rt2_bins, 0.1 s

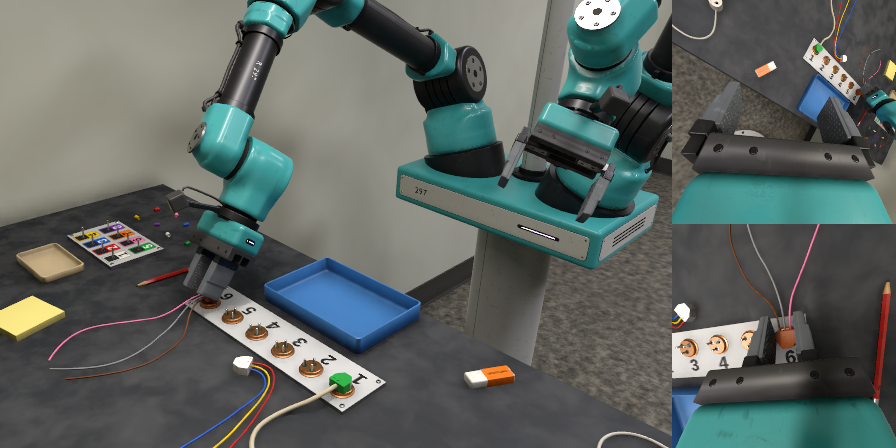R 779 -80 40, 61 4 -79, 2 -100 -4, 24. L 515 293 233, 68 5 -73, 37 -89 28, 94. Camera 1228 626 515, -65 -64 -41, -71 71 3

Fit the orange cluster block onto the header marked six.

0 128 129 127 119 128 128 228 128 128 128 128 128 128 0
